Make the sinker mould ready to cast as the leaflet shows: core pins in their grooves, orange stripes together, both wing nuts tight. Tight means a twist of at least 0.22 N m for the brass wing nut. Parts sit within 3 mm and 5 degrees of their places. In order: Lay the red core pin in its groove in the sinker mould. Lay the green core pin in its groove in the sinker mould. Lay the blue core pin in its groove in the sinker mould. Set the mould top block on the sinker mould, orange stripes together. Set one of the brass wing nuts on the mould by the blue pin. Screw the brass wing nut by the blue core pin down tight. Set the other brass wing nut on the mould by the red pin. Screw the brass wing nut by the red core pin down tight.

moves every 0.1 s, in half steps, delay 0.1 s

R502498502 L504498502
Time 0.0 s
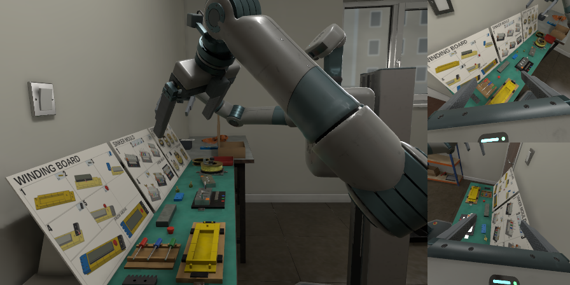C509 R451513554483557420402492515128e531522627 L483513404461567564572478566128e562530337

R502492502 L504492502
R502480502e498482496 L504478502e500476500
R504460500e498462498 L502458502e500456500
R504442500e498446498 L502442502e500440500
R504434502e498438498 L504434502e502430500
R504436502e498438496 L504434502e500432498
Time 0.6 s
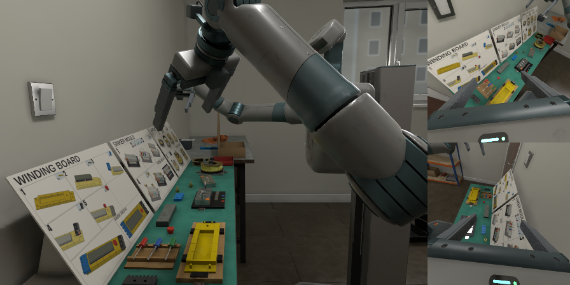C509 R451507554483557420402492515128e531515627 L483507404461567564572478566128e562522337

R502444502e498446496 L502444502e500442500
R502462502e498462498 L502462502e500462500
R502480502
hold
hold
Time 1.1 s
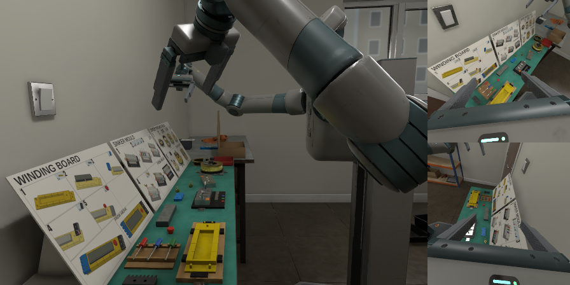C509 R451499554483558420402492515128e531508627 L483499404462567564572478566128e562515337

hold
L502498502
L496516506500496500500
L484538510498490500500
L470572518498484500500
L458598522496476500500
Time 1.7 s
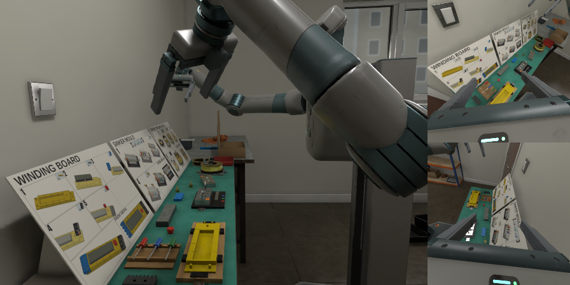C509 R451498554483558420402492515128e531507627 L480504405459567562569478569128e562518337

L450616529496474500500
L448624531496472500500
L446624531496470502500
L448624529496468500500
L448620525494460500500
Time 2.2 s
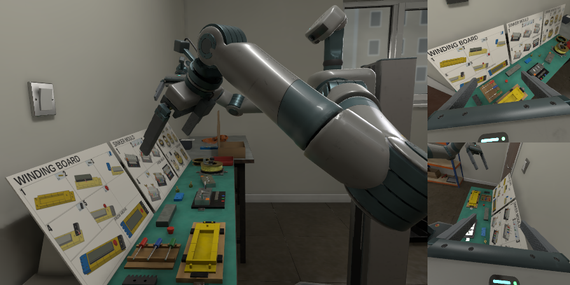C509 R451498554483558420402492515128e531507627 L469529411448569550553480582128e563531339

L450612521494452498500
L454588512494446498500
L460564504494446498500
L464546496494448498500e456468506
L468540492494450498500e442510523
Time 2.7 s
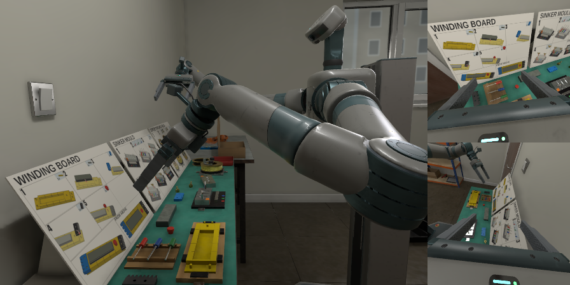C509 R451498554483558420402492515128e531507627 L459547414436572527521484596128e560526339

L468542492494444498500e420566549
L470548494494436496500
L470552498494428494460
L482560504494418492460
L496568510494406488460e363578623
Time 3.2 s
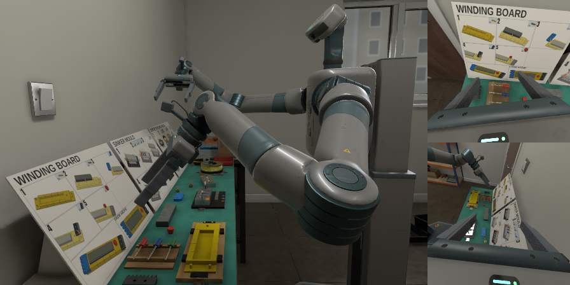C509 R451498554483558420402492515128e531507627 L453558412434575494477487596088e541543353

L506564512494412490460e377534605
L506552512496426490460e397472563
L504542506496440492476e416426529
L502538502498448494500e424400517
L500540500500446492500e426396523
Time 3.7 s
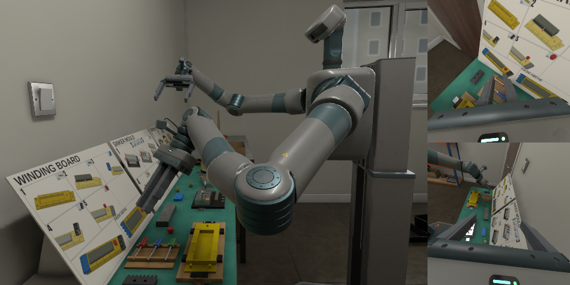C509 R451498554483558420402492515128e531507627 L453569415451578461431493572024e520539366

L498548502502440492500e424404537
L496554506504430490500e419418559
L492562510504422490500e419444577
L488570514504414488500e423462587
L488570516506422490500e435480585
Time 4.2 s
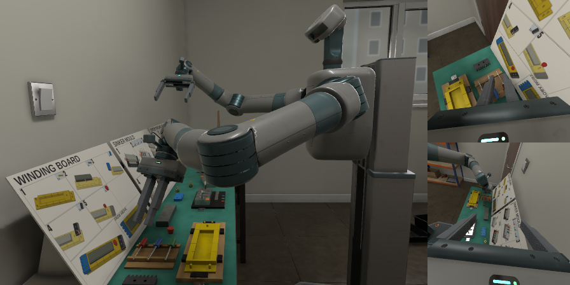C509 R451498555483558420402492515128e531507627 L451581416480581445405497531024e505524377

L490558514504442494500e453482564
L494540510504466498500e472490540
Le484490522
hold
hold
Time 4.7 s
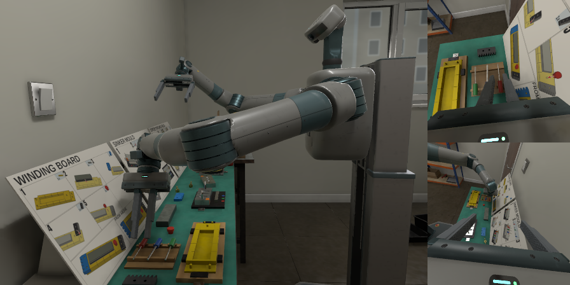C509 R451498554483558420402492515128e531507627 L449589418498583444400500504024e499521386

hold
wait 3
L504496500
hold
hold
L502496500
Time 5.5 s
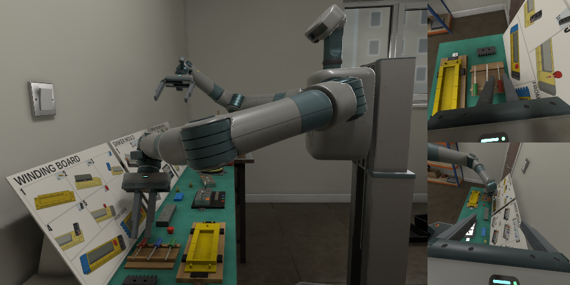C509 R451498554483558420402492515128e531507627 L449589418497583444400500505024e499521385

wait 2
L502508502
L500520502498502500500e492502514
L500530504e492500514
L500528502e492496512
L502520502
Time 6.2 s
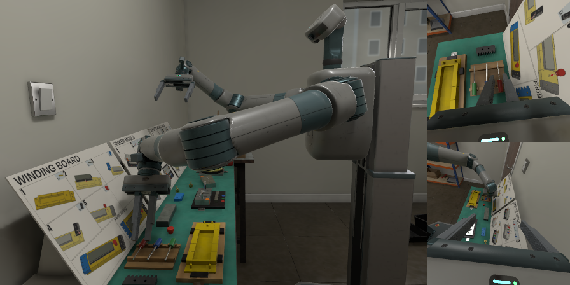C509 R451498554483558420402492515128e531507627 L449592418497582443400500506024e498521387

L502510500500500500485
hold
hold
hold
L502498500502500500495
L504486504502502500504e496484502
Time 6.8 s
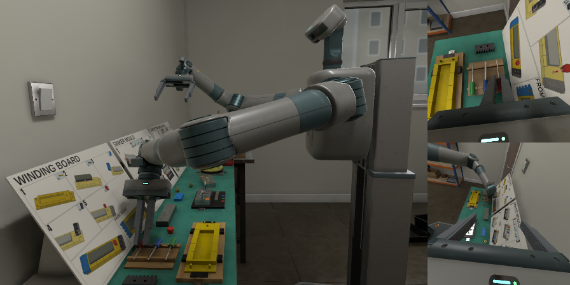C509 R451498555483557420402492515128e531507627 L449594418497582443400500506013e498520387

L508470510502506500500e492460502
L518442532500514500500e484428510
L531422554500524500500e480404516
L543416580500536500500e476398528
L553426593500544500500e476408540
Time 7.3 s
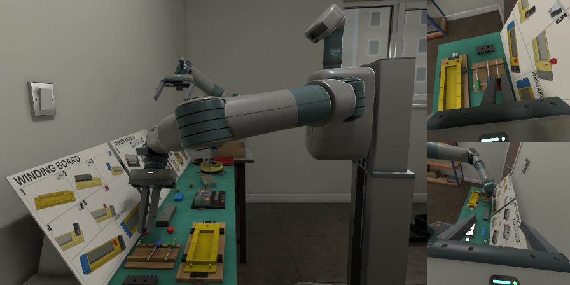C509 R451498554483558420402492515128e531507627 L453584425489583445402499518013e496507388

L561450607500554498500e476436544
L565472619500564498500
L567490625500570498500
L567496629500572500500
L567500629500572498500e471500574
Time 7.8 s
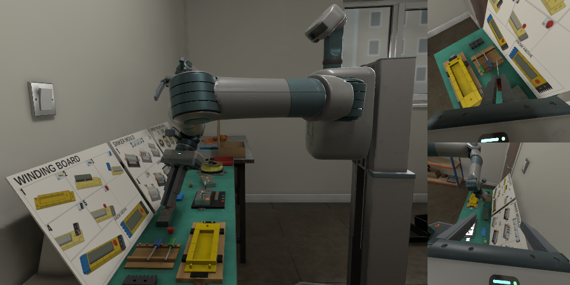C509 R451498555483557420401492515128e531507627 L465578449467582454418500558013e490499398

L567500631500572498500e471500584
L559500633500572498500e471496588
L553498635500570500500e475496592
L545498638502568500500e479496596
L545502638502566500500e481498590
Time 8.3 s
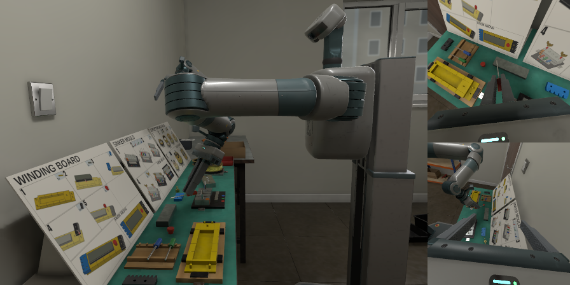C509 R451499555483558420402492515128e531507627 L477578476449582475456500590013e485498417

L553498627502564498500e487498584
L567502615500562498500e489504580
L563512601500554500500e491510572
L551524589500544500500e493518566
L541544564502532500500e497532552
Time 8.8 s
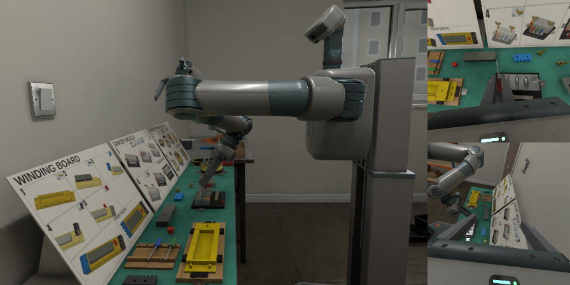C509 R451498555483557420402492515128e531507627 L488579500443582497496501600013e482499434

L538558536502520500500
L534556508502512500500
L530544494
L520526490
hold
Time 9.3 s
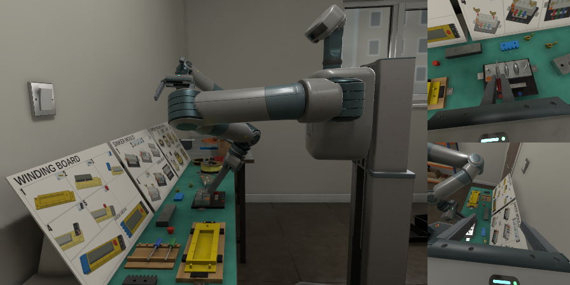C509 R451498555483557420402492515128e531507627 L494589504444583503506500600013e482507439

hold
hold
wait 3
L500498496
hold
hold
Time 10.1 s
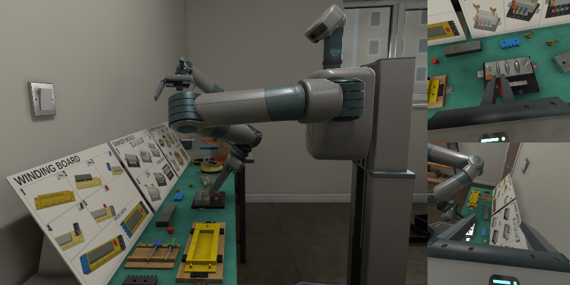C509 R451498555483557420402492515128e531507627 L494590504444583503506500600013e482508439

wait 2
L502502500
L502506500
L500508500
L500508500
L500506500
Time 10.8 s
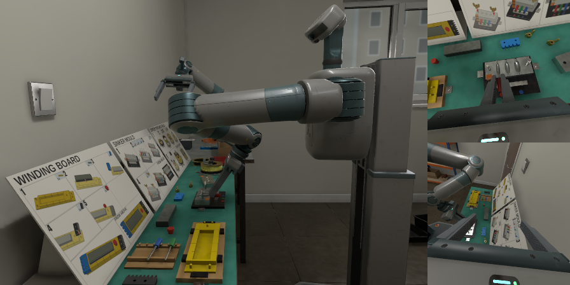C509 R451498555483557420402492515128e531507627 L494591504444583503506500600013e482509439

L502504500500500500510
L502502498500500500504
L500498498
L496486498
L490468500500496500500
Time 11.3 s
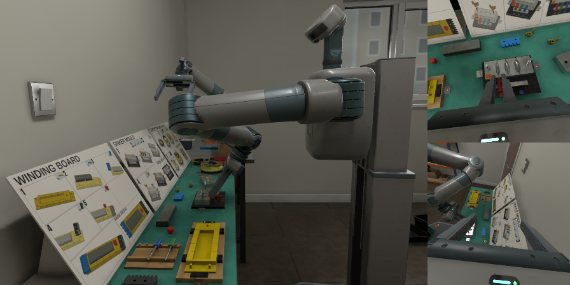C509 R451498555483557420402492515128e531507627 L494592504444583503506500600017e482509439

L472446496500490500500e498452486
L458426488500482500507e500438476
L462414462500476500500e502428458
L477412436500472500500
L485428412500466500500
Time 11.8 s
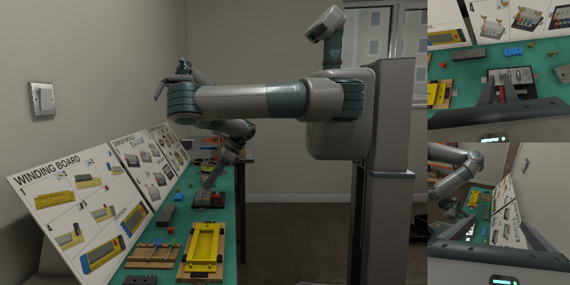C509 R451498555483557420402492515128e531507627 L488580501444583497496500600024e483497433

L479446400500456500500
L459468394500444500500e511478426
L447484391500434500500e513462434
L453494380500430500500e517464436
L471496370500428502500e519478428
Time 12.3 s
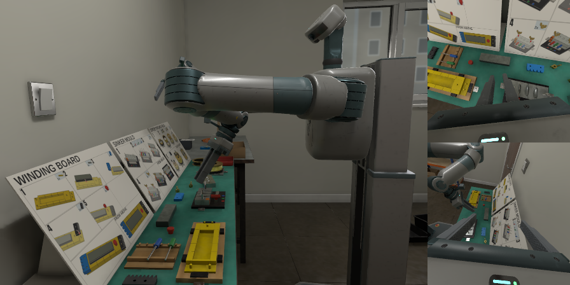C509 R451498555483557420402492515128e531507627 L481571481448583479462500592024e485490419

L491498362500430500500e523498416
L501498358500430500500e527502410
L499498356500428500500e531482414
L491498358498424500500e533480416
L481498360498422500500e537486414
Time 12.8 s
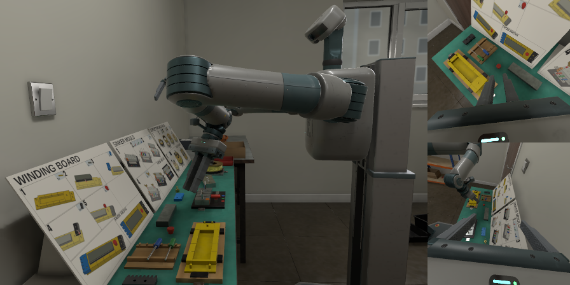C509 R451498554483557420402492515128e531507627 L478571453465583457422500562024e491487401

L475504366500422500500e539506414
L473524374500430500500e537522420
L471546386500442500500e529536438
L475572400498456500500e522546452
L477584416498468500500
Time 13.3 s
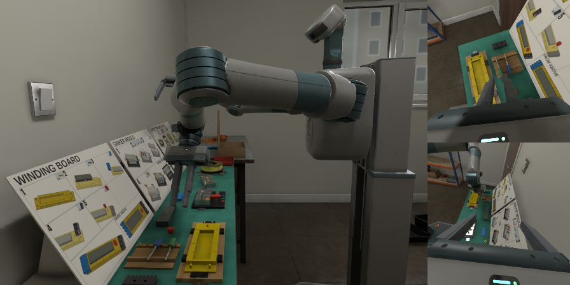C509 R451498554483558420402492515128e531507627 L472576427491583446402500517024e498491385

L485578440500478502500
L492560460500488502500
L496532482
L500514492
hold
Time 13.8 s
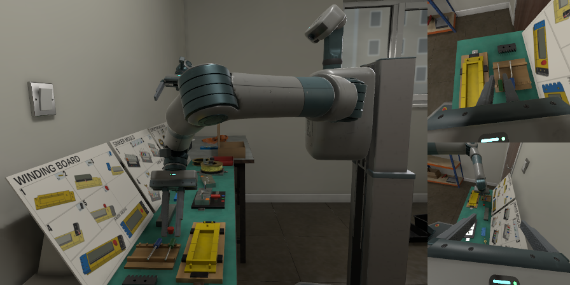C509 R451498554483558420402492515128e531507627 L469589417498583445400500504024e499498381

hold
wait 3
L502496502
L502496504
hold
hold
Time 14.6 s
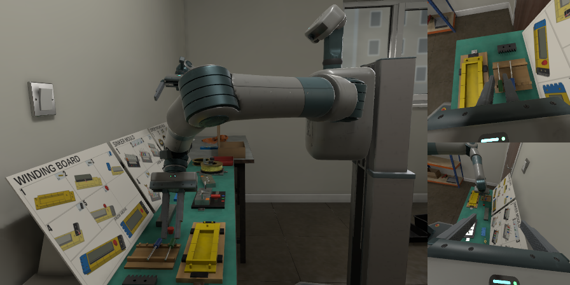C509 R451498554483558420402492515128e531507627 L469589417497583445400500505024e499498382

hold
hold
L502510500
L502520500
L500528500498500500500
L500528500
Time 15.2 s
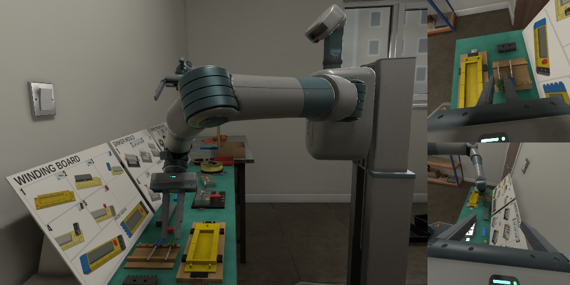C509 R451498554483558420402492515128e531507627 L469591417497583444400500505024e499500382

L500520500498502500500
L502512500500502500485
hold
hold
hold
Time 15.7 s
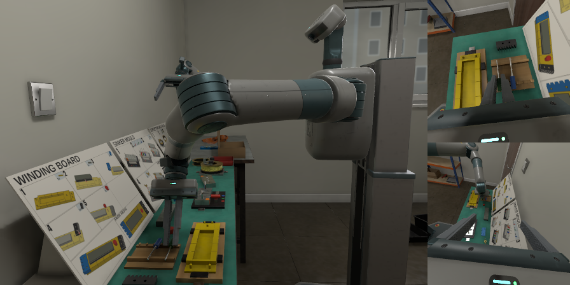C509 R451498554483558420402492515128e531507627 L469594417497583444400500506013e498501383

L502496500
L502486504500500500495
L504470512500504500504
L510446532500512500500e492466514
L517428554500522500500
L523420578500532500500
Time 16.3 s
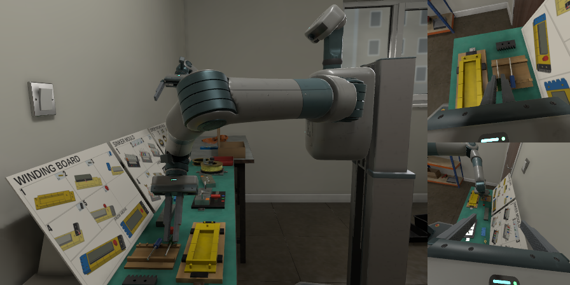C509 R451498554483558420402492515128e531507627 L470589420495583444400500509013e498497384

L527424596498542500500
L529444612498554500500
L531466622498562500500e461478582
L533486630500568498500e459486594
L533496634500570498500e461490598
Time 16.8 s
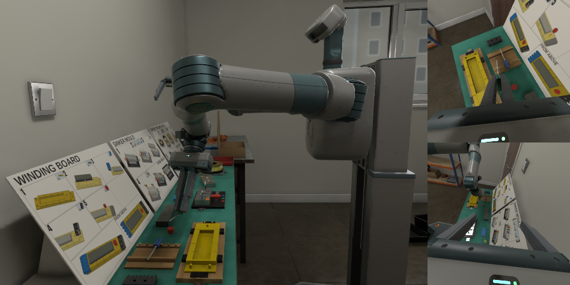C509 R451498555483557420402492515128e531507627 L475578440476582448409500542013e491491398

L527498636502570498500e465492600
L521500638502570500500e469494598
L513498638502568500500e475494598
L513500638502566500500e479496596
L517500638500564500500e483498596
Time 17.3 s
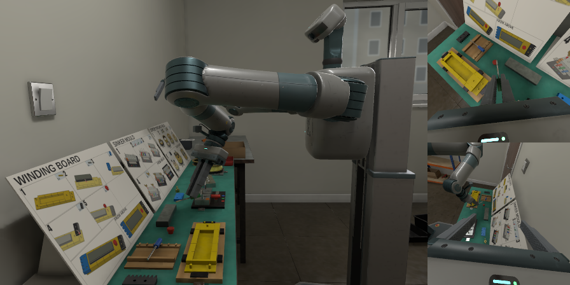C509 R451498555483557420402492515128e531507627 L479577468455582466440500580013e485489419

L525498634500566500500e487498588
L541500626502566500500e491496580
L553504615502566500500e495502576
L547516610502556500500e495510574
L535532604500544500500e495524576
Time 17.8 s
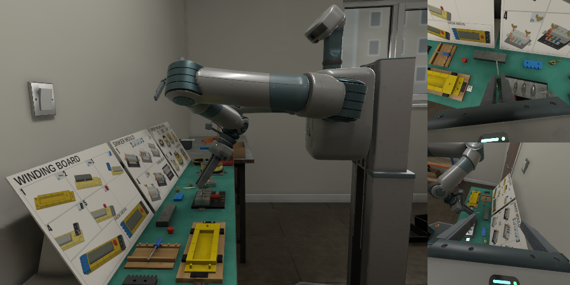C509 R451498555483557420402492515128e531507627 L486578495444582489482500598013e483489437

L531548592500534498500e499540576
L537558574500528500500e499552568
L540556548502520500500e498550548
L534544524502514500500
L522526506
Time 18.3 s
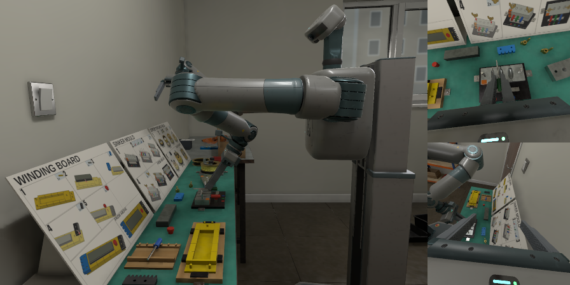C509 R451499555483557420402492515128e531507627 L493588511443582501504501600013e483497451

hold
hold
hold
hold
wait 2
L500498496
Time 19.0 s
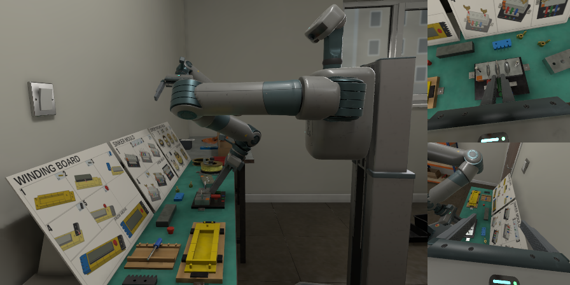C509 R451498555483557420402492515128e531507627 L495590511444583503506500600013e483499451

hold
hold
hold
L500502496
L500504496
L500506496
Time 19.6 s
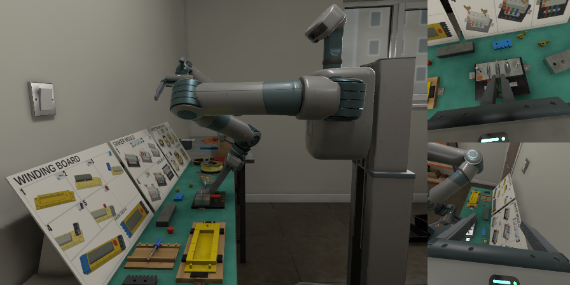C509 R451498555483557420402492515128e531507627 L495591511444583503506500600013e483499451

L500506498
hold
L500504498500500500510
L500502498500500500504
hold
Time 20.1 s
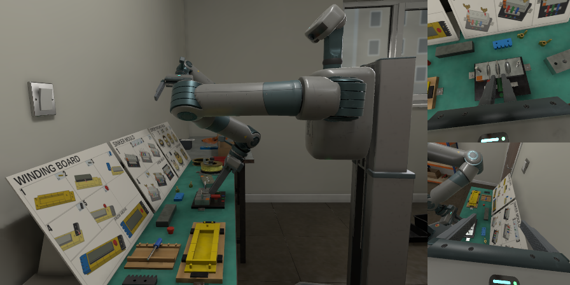C509 R451498555483557420402492515128e531507627 L494592511444583503506500600018e483500451

hold
L502496498
L498484500
L494470498500498500500
L486448490500492500500
L480434474500486500507e502446470
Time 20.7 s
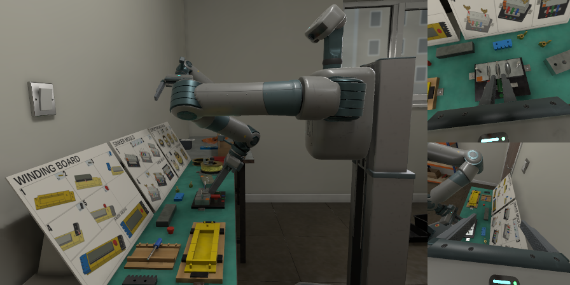C509 R451498555483557420402492515128e531507627 L493589511444583503505500600017e483497450

L474438454500478500500e502450456
L467456436500470500500e501462448
L461476422500462500500
L457490410500456500500
L461496400500452502500
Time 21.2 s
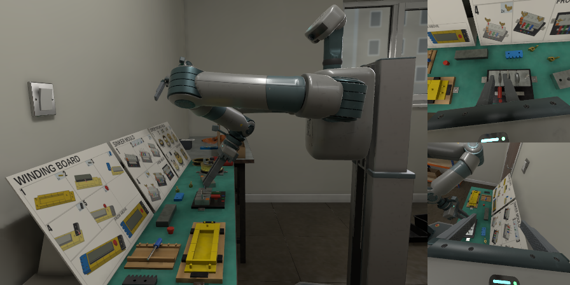C509 R451498555483557420402492515128e531507627 L487580501445583492487500599024e483490439

L469498392500450502500e503506426
L475498388500450502500e505502422
L477498386500450500500e509500418
L477498388500450500500e511500416
L475498390498450500500
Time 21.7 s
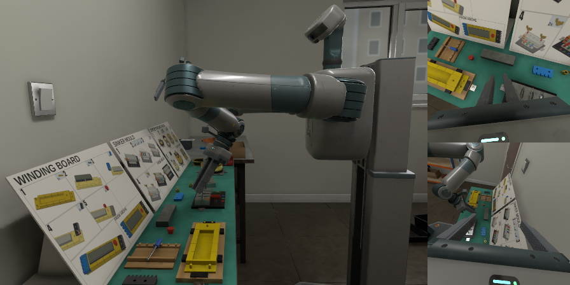C509 R451498555483557420402492515128e531507627 L480580479450583474454500589024e484491423

L471498394498450500500
L469498398498452500500
L469498400500452500500e519502426
L467498400500452500500e521500432
L467498400500450502500
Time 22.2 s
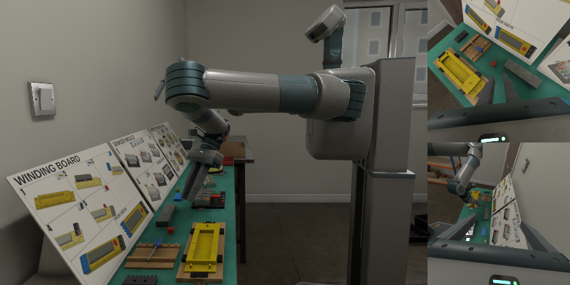C509 R451498555483557420402492515128e531507627 L474580458462583459427500568024e488491407

L469498402500450502500
L469498402500450502500
L469498404500452500500
L467504400500454500500
L465514400500456500500e524510452
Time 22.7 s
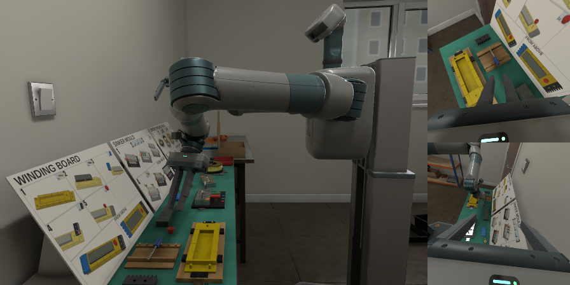C509 R451498555483557420402492515128e531507627 L467580438479583448408500538024e493493393

L463528396498460500500
L465542400498466500500
L473542420500474502500
L483538446500484502500
L492522474
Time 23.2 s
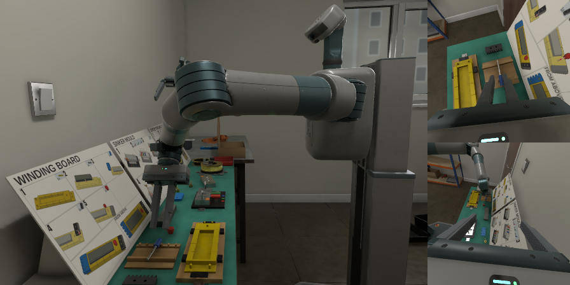C509 R451498554483558420402492515128e531507627 L460587419493583445401501514024e498497385

hold
hold
hold
hold
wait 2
L502498502
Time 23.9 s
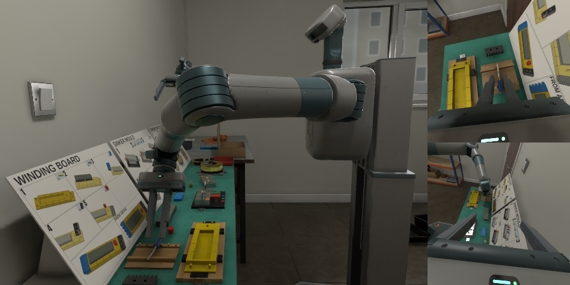C509 R451498554483558420402492515128e531507627 L459589417493583444401500512024e498498384

hold
L504498502
hold
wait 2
L502508500
L502520502
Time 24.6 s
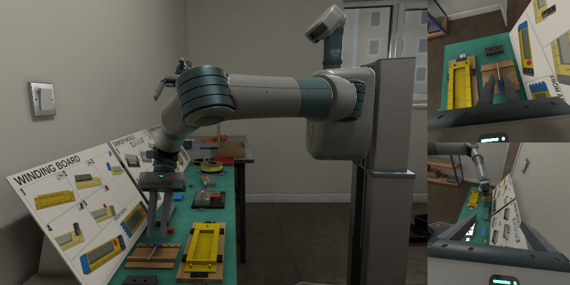C509 R451498554483558420402492515128e531507627 L459589417493583444401500512024e498498384

L500528502500498500500
L500530502
L500520500
L502512500
hold
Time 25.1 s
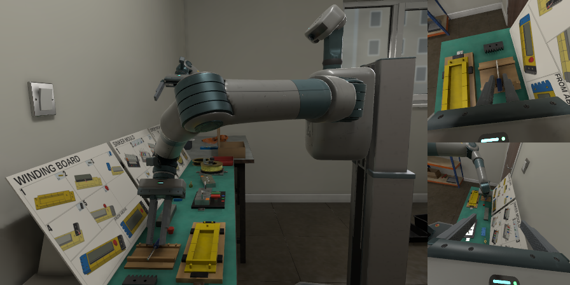C509 R451498554483558420402492515128e531507627 L459594417494583444401500511024e497501386

hold
L502498500500500500485
hold
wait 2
L502496502500500500495
L504486504500502500504
